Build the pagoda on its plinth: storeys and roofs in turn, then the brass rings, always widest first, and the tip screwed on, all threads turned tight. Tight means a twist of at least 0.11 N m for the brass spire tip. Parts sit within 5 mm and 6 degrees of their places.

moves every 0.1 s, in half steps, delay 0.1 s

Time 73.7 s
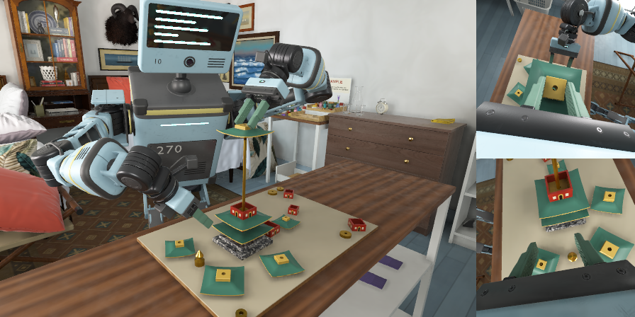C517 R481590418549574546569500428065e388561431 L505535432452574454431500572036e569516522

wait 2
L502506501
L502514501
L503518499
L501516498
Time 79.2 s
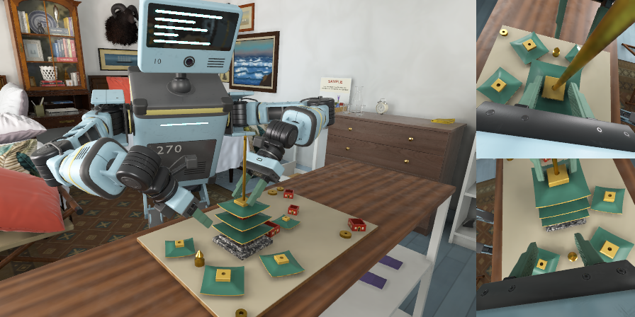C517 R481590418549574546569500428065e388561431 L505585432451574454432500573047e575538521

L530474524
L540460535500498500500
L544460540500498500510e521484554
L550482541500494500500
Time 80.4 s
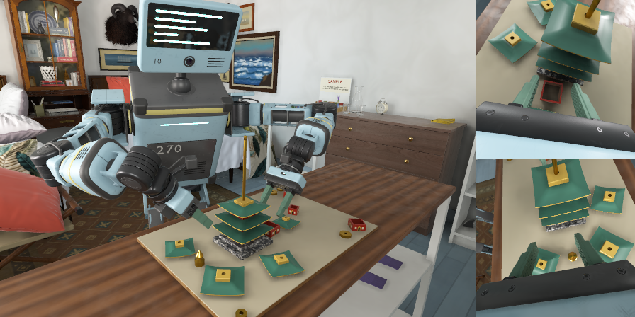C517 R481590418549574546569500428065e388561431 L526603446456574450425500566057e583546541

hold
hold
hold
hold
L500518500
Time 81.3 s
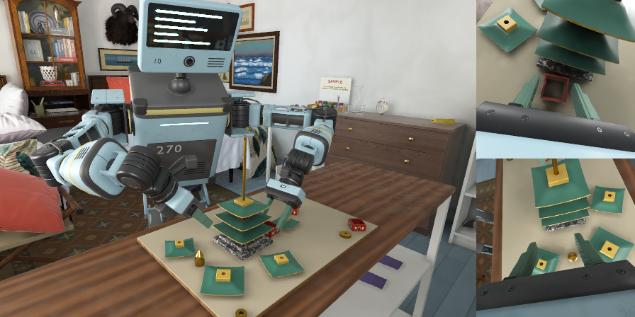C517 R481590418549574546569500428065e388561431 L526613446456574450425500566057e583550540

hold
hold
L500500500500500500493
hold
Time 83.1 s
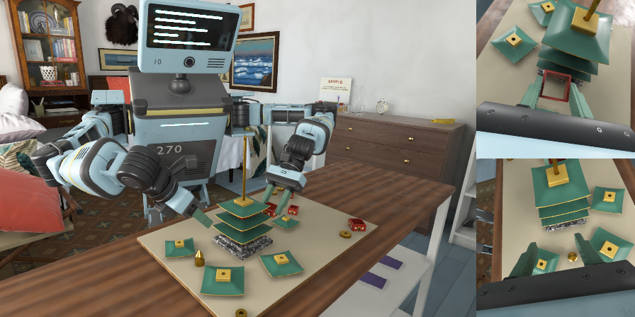C517 R481590418549574546569500428065e388561431 L525591446456574450425500566044e583542542

Re500500500 L494400494e495458497
L492398493e495458497
L491398495e492460493
L491398495e492462493
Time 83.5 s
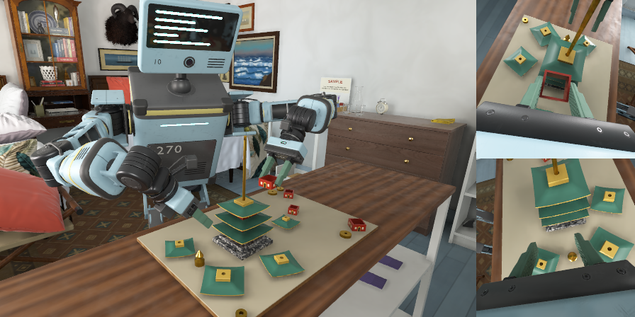C517 R481590418549574546569500428065e388561431 L524572445456575450425500567044e582534542

L492396493500502500500e490462489
L491400492e486458485
L487400487500502500500
L478402482500502500500
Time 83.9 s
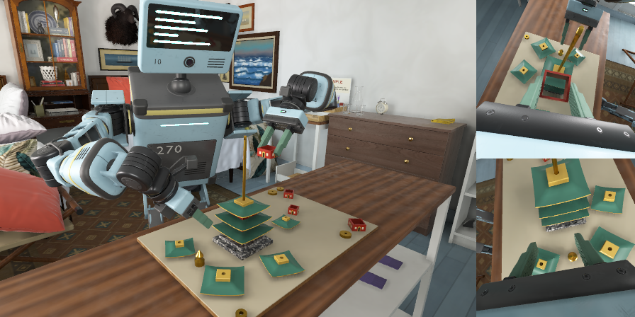C517 R481590418549574546569500428065e388561431 L521549443455575451426500567044e579525538

L466410475500504500500
L453422465500506500500
L441456458500508500500
L439488457499508502500e464478446
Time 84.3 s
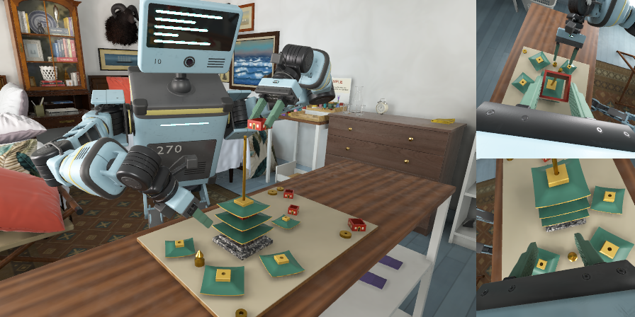C517 R481590418549574546569500428065e388561431 L512533436453575453429500571044e572517527

L458518468499504502500e480494467
L483530485
L495524497
L500508500
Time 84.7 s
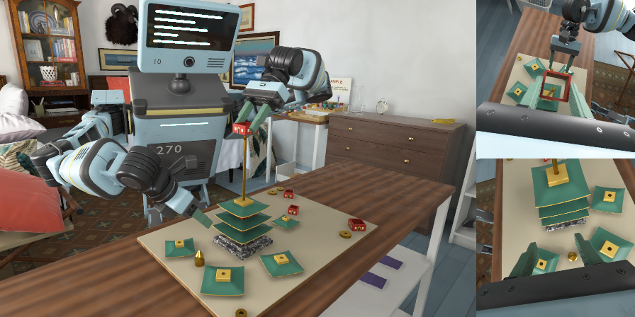C517 R481590418549574546569500428065e388561431 L506538432452574454431500572044e569517522

hold
hold
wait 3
L500524500
L500550500
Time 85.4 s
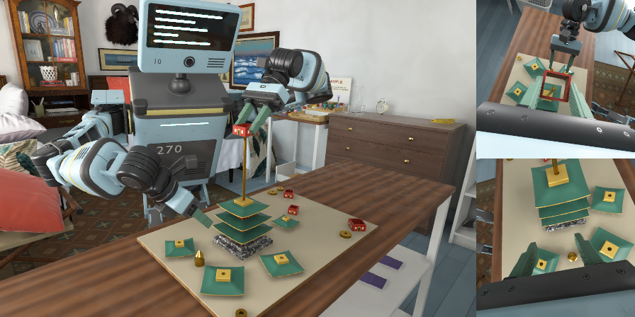C517 R481590418549574546569500428065e388561431 L506538432452574454431500572044e570518522

L500574500
L500588500
L500598500500502500500e513538501
L501600498e510534499
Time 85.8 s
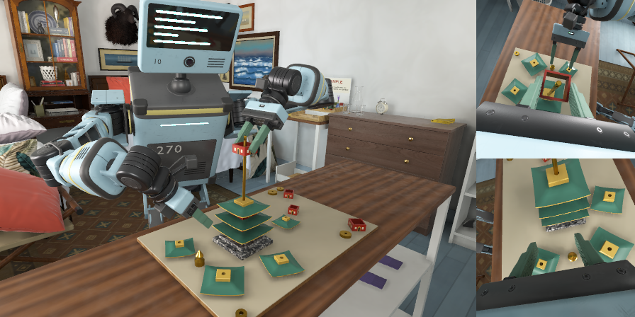C517 R481590418549574546569500428065e388561431 L506555432452574454431500572044e573525523

L501598498
L500594500
L500576500
L500554500
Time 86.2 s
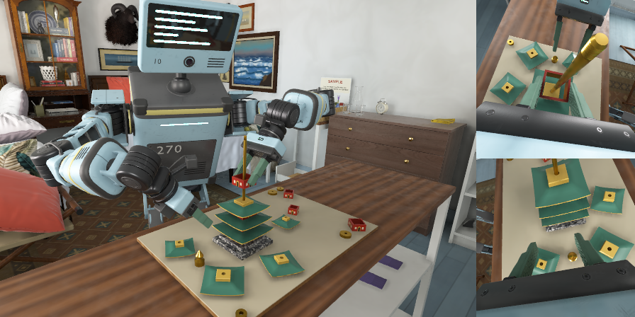C517 R481590418549574546569500428065e388561431 L506576432452575454431500573044e574533522

L500528500
hold
hold
hold
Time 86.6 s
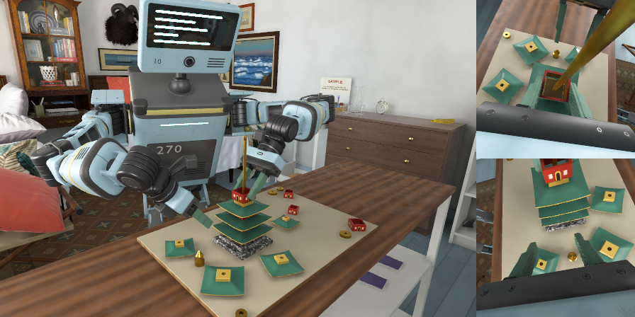C517 R481590418549574546569500428065e388561431 L506581432452574454431500573044e575535522

hold
L500508500
L502514501
L501518503
L499516502
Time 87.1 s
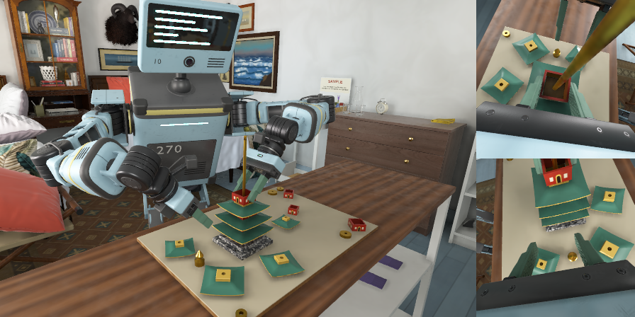C517 R481590418549574546569500428065e388561431 L506584432452574454431500573044e575536522

L500512500
hold
hold
L500502500500500500511
hold
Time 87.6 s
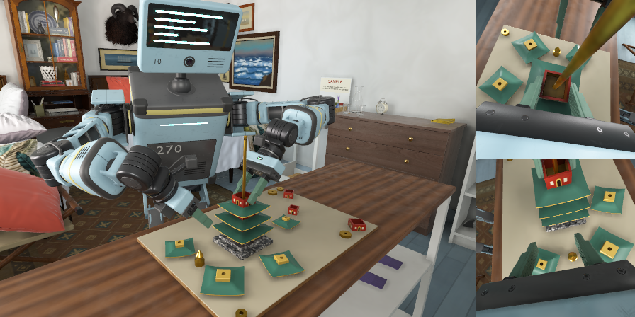C517 R481590418549574546569500428065e388561431 L506585432451574454431500573050e575537522

hold
hold
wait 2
R512502484500514500493 L515484514
R522506467500528500500 L530468527
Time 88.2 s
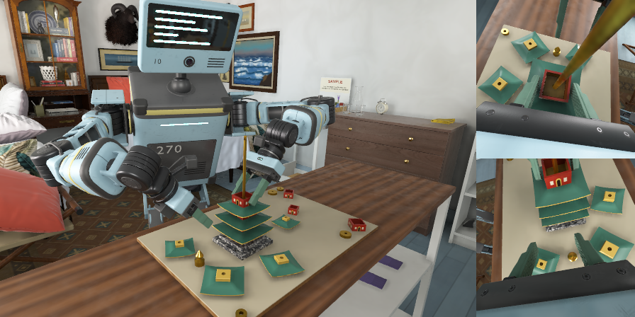C517 R481590417549574546568500427065e388561431 L506585432451574454431500573055e576536523

R534510450499542502493 L543458537
R544512438499554502493 L552458542e520486556
R547512428498560499493 L570468543
R546514430498560499493 L581482543
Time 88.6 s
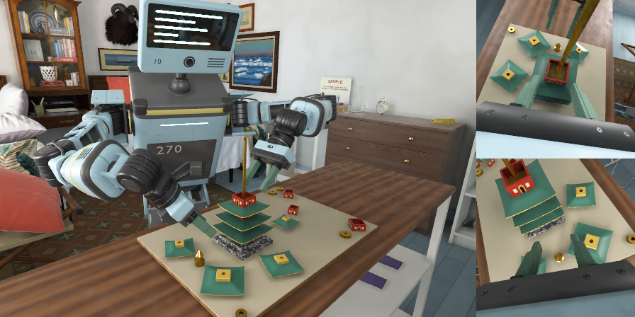C517 R489592406561575527540500408048e390561431 L516576440451574454431500572055e581535536

R543522435498554499500 L576492536
R537532445498546499500 L559500526
R521540464500532500500 L532502512
R507540483500516500500
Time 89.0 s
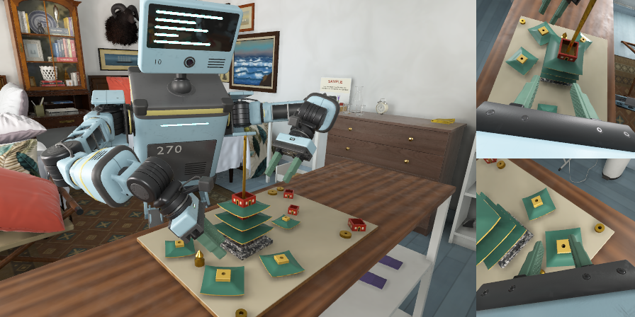C517 R498597393567574503504500400044e395562431 L531575448451574454431500573055e584538546

R501524494
R501508498
hold
R500500500
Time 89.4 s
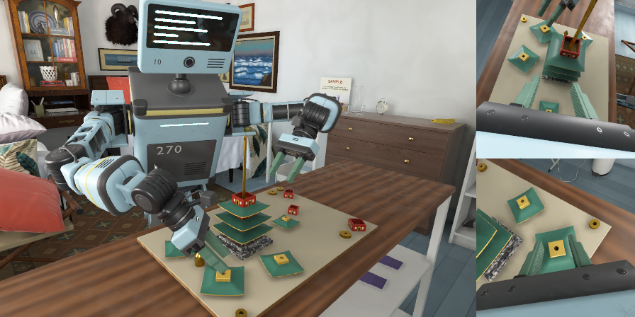C517 R498602391567574500499500400044e395564432 L532575447451574454431500573055e584538546

hold
hold
R502516504
R505532508
R505540508 L500500500
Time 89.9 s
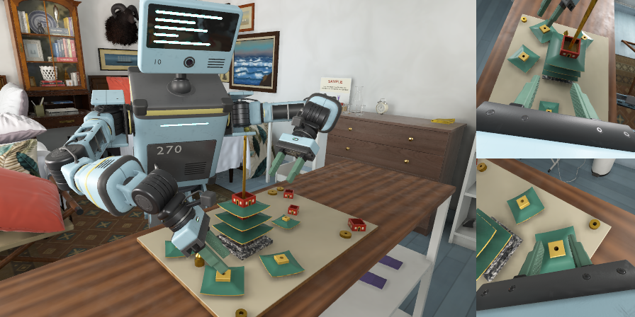C517 R498604392567574500499500400044e395566432 L531575448451574454431500573055e584538546

R501536503
R500522500
hold
hold
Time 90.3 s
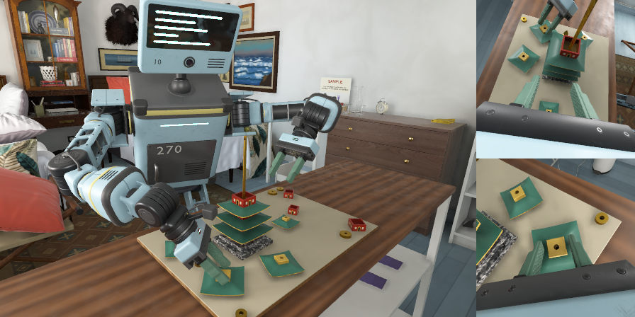C517 R499610392567574500500500400044e396568433 L531575447451574454431500573055e584538546

R500500500500500500493
hold
R500500500500500500493
hold
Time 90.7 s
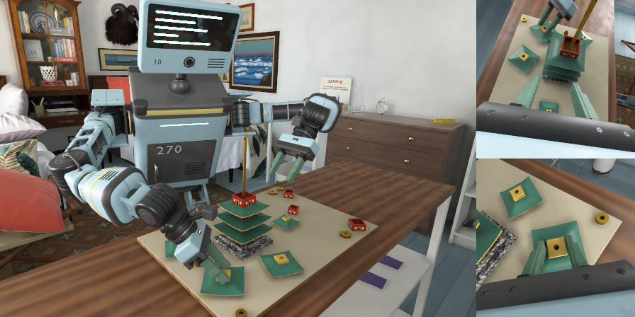C517 R499610392567574500500500400032e396568433 L531575447451574454431500573055e584538546

R500500500500500500493
hold
R500500500500500500493
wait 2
R500476500
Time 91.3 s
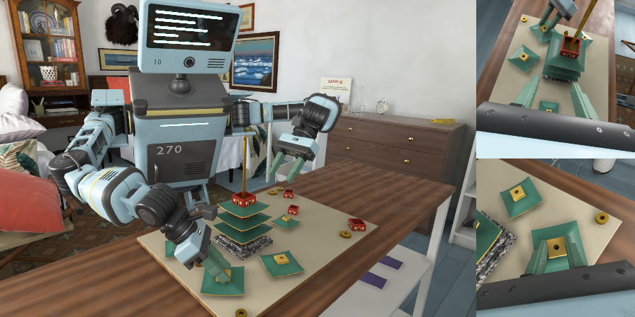C517 R499610392567574500500500400031e396568433 L532575448451574454431500573055e584538546

R499448502
R499422506500496500500
R496408511500494500500
R492402518500490500500
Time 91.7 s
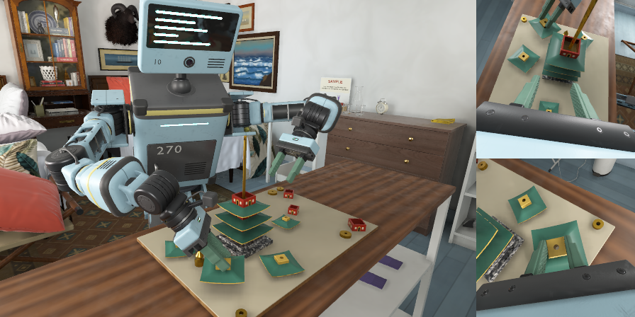C517 R499598393567574501501500400031e394561431 L532575447451574454431500573055e584538546

R488402528500488500500
R490404533500486500500e487450495
R487404534500484500500
R487404534500484500500
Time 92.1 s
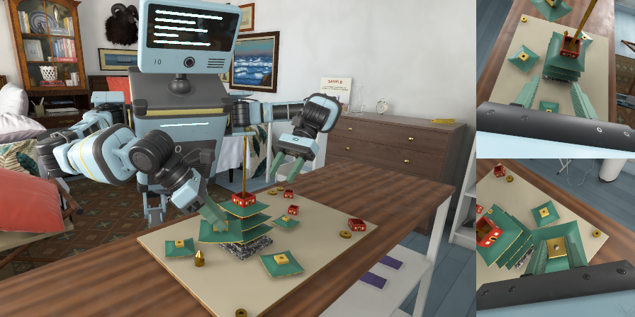C517 R496574401566574508512500401031e391550430 L532575448451574454431500573055e584538546

R487406534502484501500 L500500500
R489406535502484501500
R490406536501484498500
R493408540500482500500
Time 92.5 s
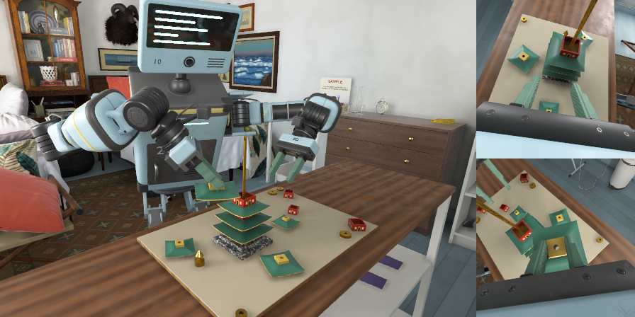C517 R493554408565574516524500403031e392541430 L532575448451574454431500573055e584538546

R500410544500478500500
R512414551500472500500
R524422558500468500500
R538436566500464500500
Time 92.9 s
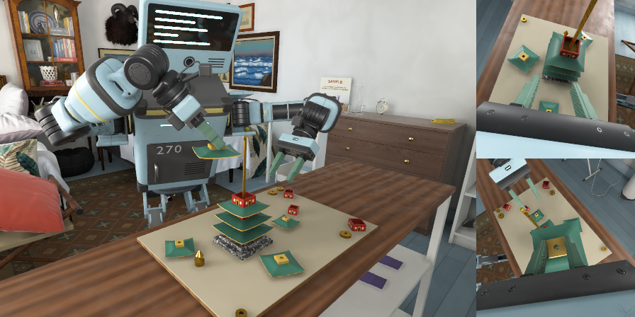C517 R494537418561574526540500408031e400531432 L531575447451574454431500573055e584538546

R549454571502462501500
R558476567503462499500
R557496557501466498500
R537518536500478500500
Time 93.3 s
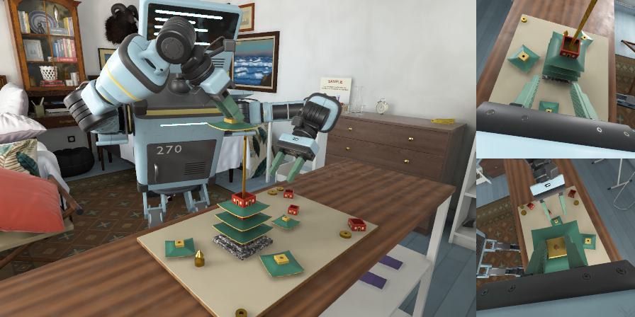C517 R505529432551574543564500423031e417526439 L532575448451574454431500573055e584538546

R516530516500490500500
R502524504
hold
hold
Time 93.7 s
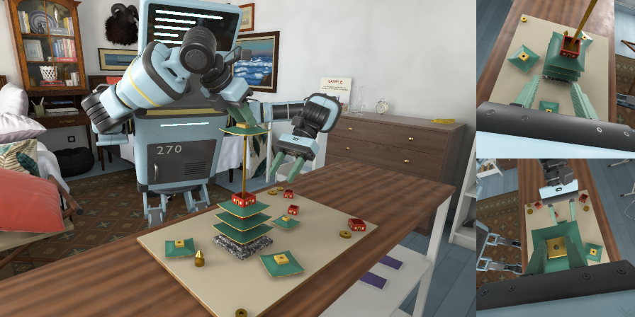C517 R508533436548574547569500428031e419528439 L531575447451574454431500573055e584538546

hold
hold
hold
R501506498
R503514499500502500500
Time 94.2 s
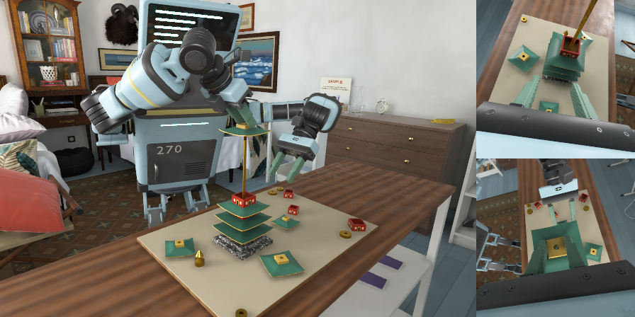C517 R508533436548574547569500428031e419528439 L531574447451574454431500573055e584538546

R503518499
R501516498
R500516500
R499516502
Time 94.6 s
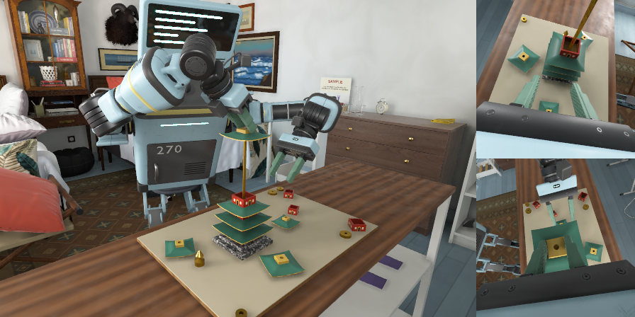C517 R509537436549574546569500427031e418531438 L532575447451574454431500573055e584538546

hold
hold
hold
hold
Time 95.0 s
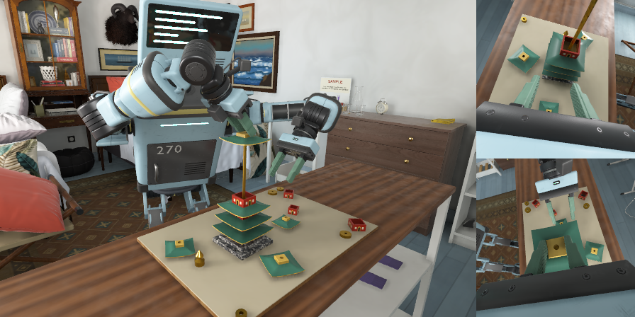C517 R508539436549574546569500427031e417532437 L532575448451574454431500573055e584538546

R500524500
R500550500
R499572497500500500500
R501584498
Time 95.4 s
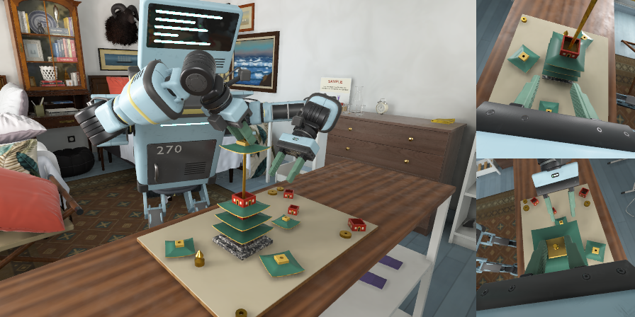C517 R508548436549574546569500427031e415538436 L532575447451574454431500573055e584538546

R500592500
R499592502
R499586502
R498576499e489536496
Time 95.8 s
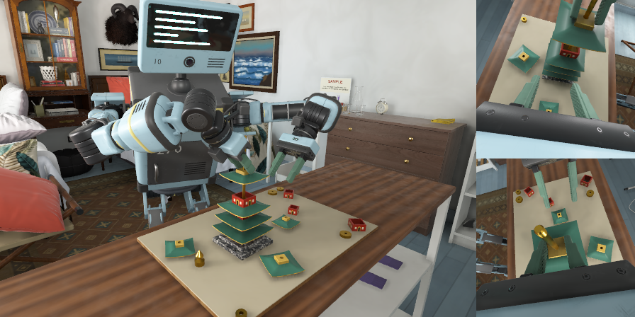C517 R508567436549574546569500427031e411550434 L532575447451574454431500573055e584538546

R500556500
R500536500
R500518500
hold
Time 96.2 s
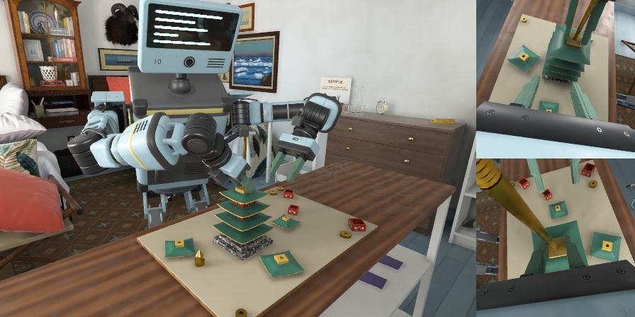C517 R509576436549574546569500427031e410554434 L532574448451574454431500573055e584538546

hold
R500502500499500502511
hold
hold
hold
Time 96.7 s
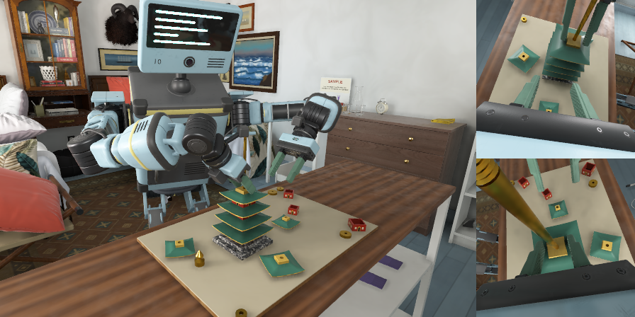C517 R509576436549574546569500427042e410554434 L531575448451574454431500573055e584538546

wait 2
R485486486 L520508502500492500497
R469470470 L544516505500484500500
R458456461 L567526509500476500500
R450454459 L582530511500470500500e504508549
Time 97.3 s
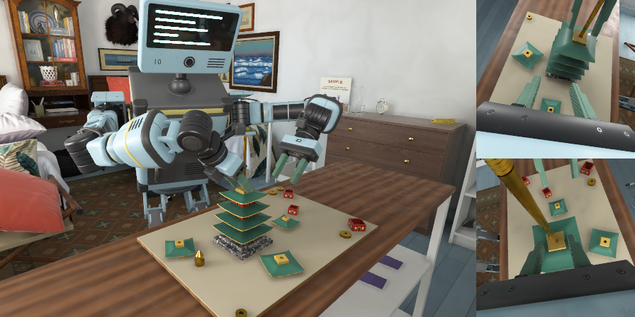C517 R504572432548575546569500427042e407551432 L538577448455574450426500567052e585539551

R430468457 L591534512500468500500
R416482458 L592532510500466500500
R424494464 L591536512501466498500
R441498474 L591534512501466498500
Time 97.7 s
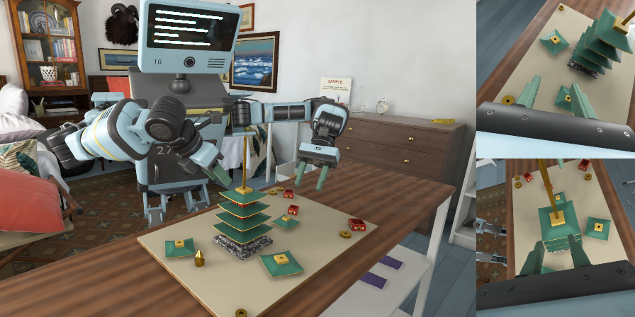C517 R489566422549575545568500427042e395550430 L557584451469574441412500547052e585542561

R468500488 L591534512500466500500
L591534512500466500500
L591534512500466500500
L591538512500466500500
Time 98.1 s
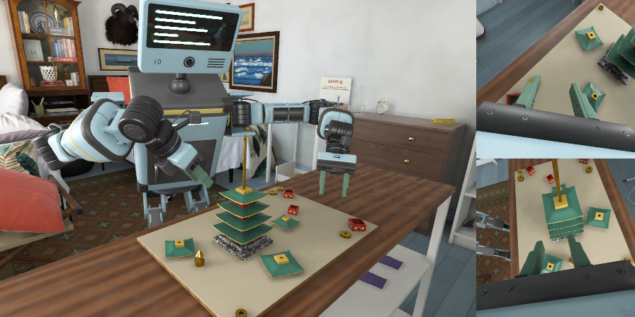C517 R483566420549575546569500427042e392550430 L577592453485574435403500523052e585545567

L582542511498470499500e500504512
L568548510501474498500e500502504
L544546505501484498500
L520544502500492500500
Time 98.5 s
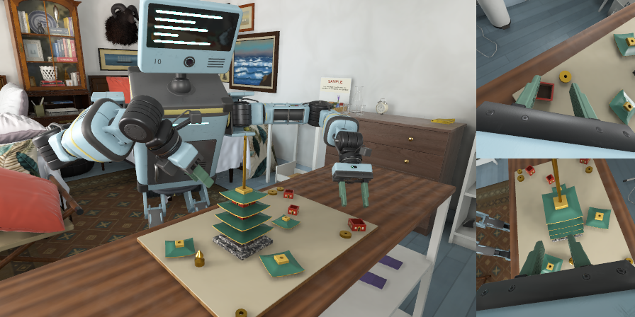C517 R483566420548575546569500427042e392550430 L593601456499575433400500502052e585546568

L506528501
hold
hold
hold
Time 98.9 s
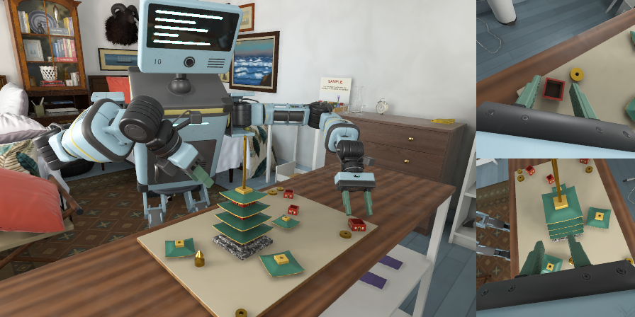C517 R483566420548575546569500427042e392550430 L595606456500574433400500500052e585547567

hold
L500518500
L501536498
L501544498
L500538500
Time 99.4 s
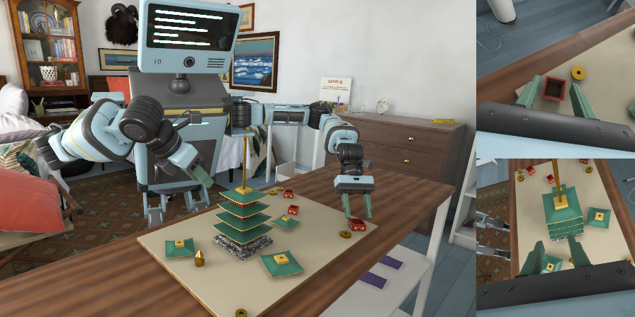C517 R483566420548575546569500427042e392550430 L595611456500574433400500500052e585549566

L499522502
L500508500
hold
L500500500500500500493
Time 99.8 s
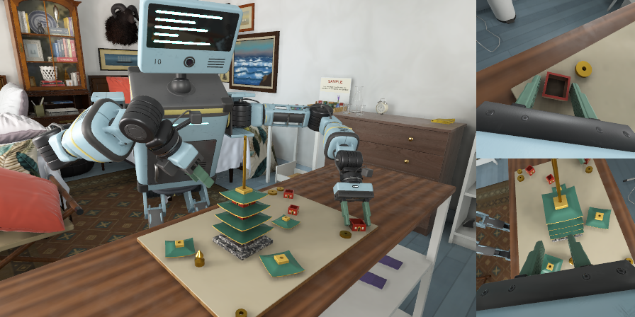C517 R483566420548575546569500427042e392550430 L595615456500574433400500500052e585549565

hold
L500500500500500500493
hold
L500500500500500500493
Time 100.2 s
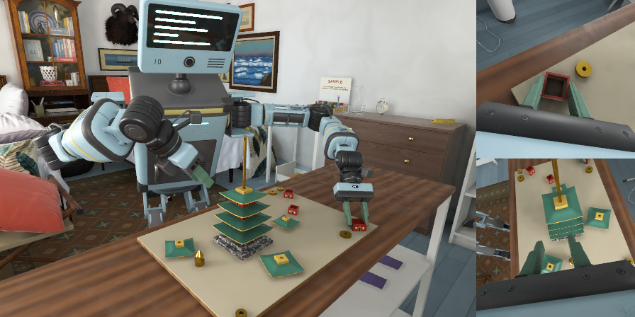C517 R483566420548575546569500427042e392550430 L595615456500574433400500500040e585549565

hold
L500500500500500500493
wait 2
L498476499
L496450500
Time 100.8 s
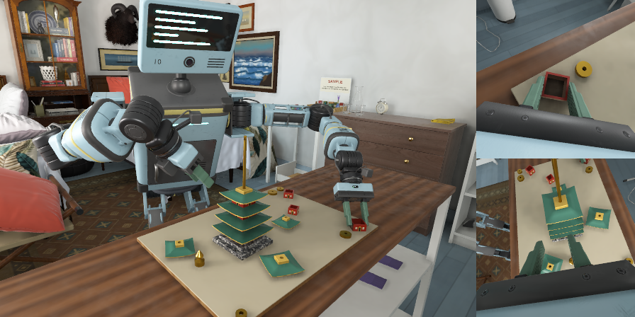C517 R483566420548575546569500427042e392550430 L595615456500575433400500500039e585549566

L484426500500504500500
L466416499500510500500
L444418497500514500500e500480507
L428430497500518500500e501478503
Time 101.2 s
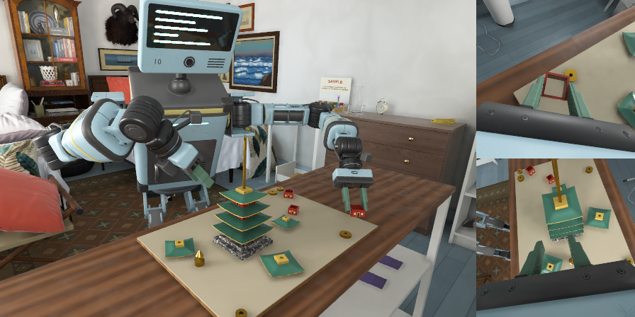C517 R483566420548575546569500427042e392550430 L590598456497574433400500505039e585546569

L419436496500520500500
L417440495502520501500
L417440495500520500500
L419440496500522500500
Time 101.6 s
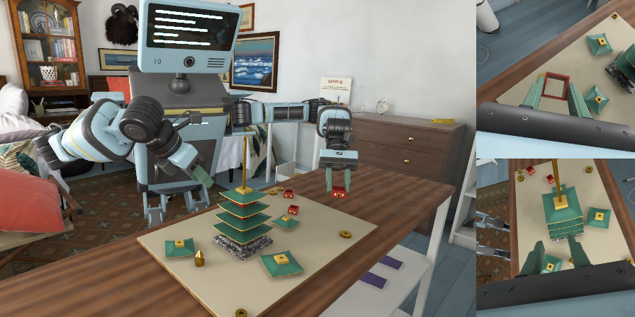C517 R483566420548575546569500427042e392550430 L572584455488574434402500519039e585542567

L419438496500522500500
L417438495500520500500
L417438495500520500500
L417440495501520503500e496466467
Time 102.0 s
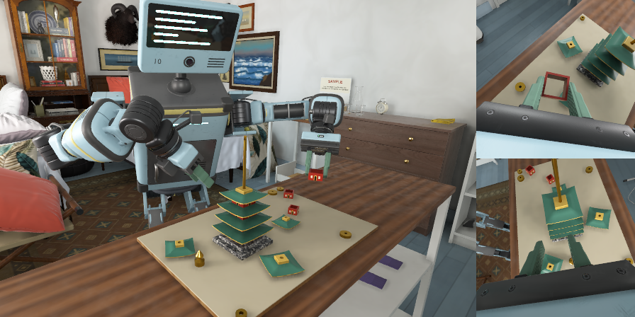C517 R483566420548575546569500427042e392550430 L554571454478574437406501534039e585538562

L419440492499522502500e495466462
L421438488500522500500e492468454
L421440484500520500500e489466447
L421440477500520500500e484462440
